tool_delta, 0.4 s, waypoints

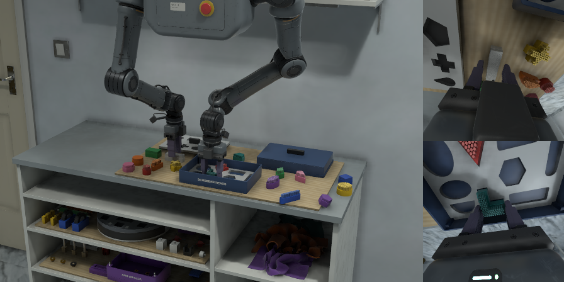R 8 879 2042, 0 100 0, 92 0 -38, 49. L -142 880 2277, 0 100 0, -38 0 -93, 44. Base. Camera 928, 0 34 94, 100 -1 0

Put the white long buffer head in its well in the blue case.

R500500505500500500490 L500500510501500500460
